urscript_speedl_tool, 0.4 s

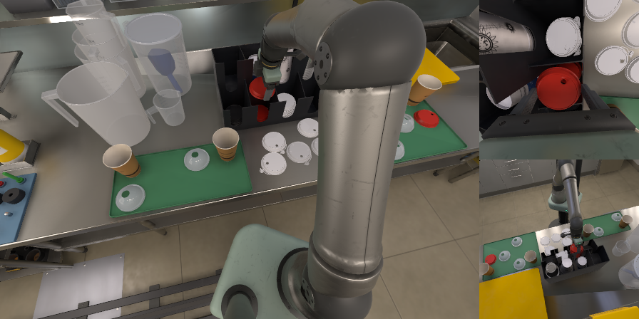R 86 497 588, -5 97 24, 20 25 -95, 88. Base. Head 20 60. Camera 672, 0 87 50, 100 0 0

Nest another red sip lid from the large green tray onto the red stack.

speedl(in_tool([0.000, 0.035, 0.157, -0.09, 0.01, 0.00]), a=5)
rq_move(65)
set_base([0.000, 0.000, 0.000])
set_head([0.00, 0.00])
